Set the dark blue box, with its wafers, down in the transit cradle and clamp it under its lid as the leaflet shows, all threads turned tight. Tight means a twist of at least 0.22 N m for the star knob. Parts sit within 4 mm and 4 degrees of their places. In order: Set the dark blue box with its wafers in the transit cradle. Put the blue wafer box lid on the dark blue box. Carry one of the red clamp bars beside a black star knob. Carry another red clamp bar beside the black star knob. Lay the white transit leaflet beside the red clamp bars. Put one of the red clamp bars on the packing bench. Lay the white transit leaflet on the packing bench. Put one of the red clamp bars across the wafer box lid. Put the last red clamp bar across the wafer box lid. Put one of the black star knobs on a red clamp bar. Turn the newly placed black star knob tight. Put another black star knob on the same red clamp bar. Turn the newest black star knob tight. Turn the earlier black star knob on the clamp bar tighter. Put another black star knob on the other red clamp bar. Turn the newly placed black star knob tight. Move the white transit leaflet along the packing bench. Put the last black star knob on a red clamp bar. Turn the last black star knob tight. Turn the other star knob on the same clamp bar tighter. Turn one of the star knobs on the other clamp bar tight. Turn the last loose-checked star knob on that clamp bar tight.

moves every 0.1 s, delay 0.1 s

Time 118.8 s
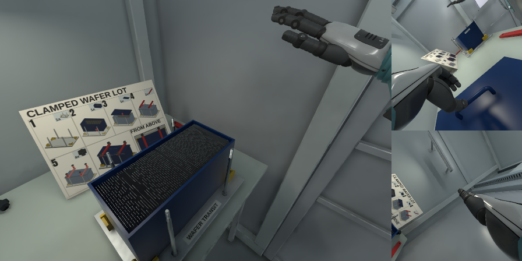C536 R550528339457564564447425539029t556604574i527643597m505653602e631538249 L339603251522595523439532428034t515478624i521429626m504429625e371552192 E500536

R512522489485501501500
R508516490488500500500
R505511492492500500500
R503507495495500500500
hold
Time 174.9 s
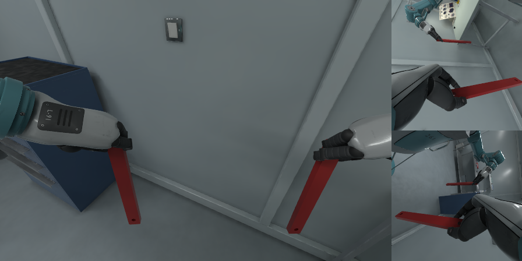C536 R557550300499585553400500498011t515529624i515566625m506545562e634542243 L462551306494581558401500490012t515472624i516435625m506455562e377539263 E500536

B495556581
B495556580
B496555578
B496553576
B496551575
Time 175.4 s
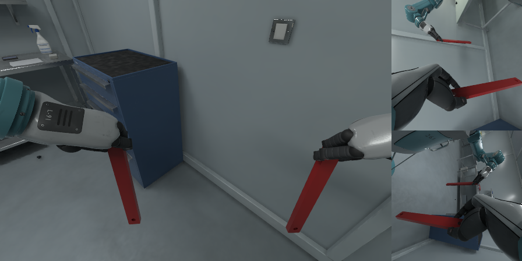C536 R557550300499585553400500498011t515529624i515566625m506545562e638542239 L462551306494581559401500490012t515472624i516435625m506455562e382539267 E500536

B496550572
B496549570
B496547567
B497545565
B497543562
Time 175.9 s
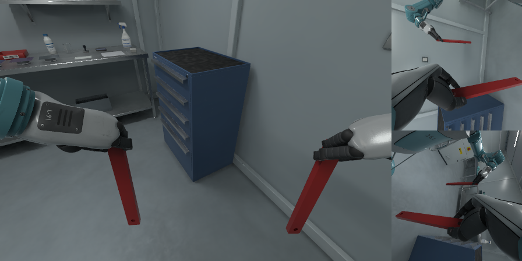C536 R557550300499585553400500498011t515529624i515566625m506545562e637542240 L462551306494581559401500490012t515472624i516435625m506455562e381539266 E500536

B497541559
B497539555
B498536552
B498534549
B498532546
